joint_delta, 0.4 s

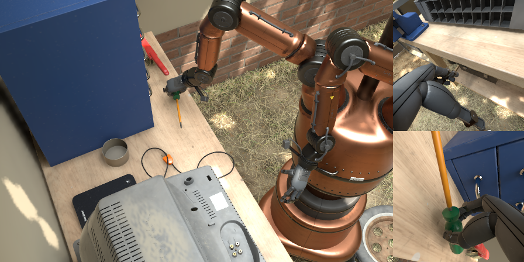R joints 86 37 -4 117 1 -38 -35, 30 -656 46, -36 -20 -91, 47 -88 1, 22, tips 13 20 104, 20 53 106, 6 56 105, -8 36 47. L joints -82 79 -27 124 11 -23 87, 289 -171 46, -7 -45 -89, -94 -27 21, 81, tips 13 10 103, 18 -89 104, 3 -89 105, -11 -90 102. Torso joints 262. Camera 1044 -200 1384, -53 -20 -82, -33 94 -1

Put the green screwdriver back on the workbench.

R611540547439250511542485t502519494i498488496m500492497r500500500 L500499500500500501500500
